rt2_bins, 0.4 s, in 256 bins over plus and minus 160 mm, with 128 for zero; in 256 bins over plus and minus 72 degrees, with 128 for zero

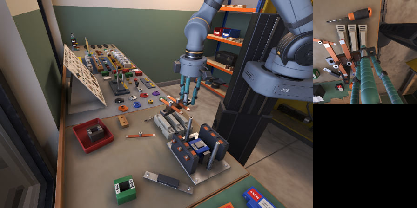R 122 -353 993, -1 2 -100, -97 24 2, 41. Base. Camera 712 -408 1345, -83 -11 -54, -16 99 4

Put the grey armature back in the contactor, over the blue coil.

0 171 140 149 135 126 192 204 128 128 128
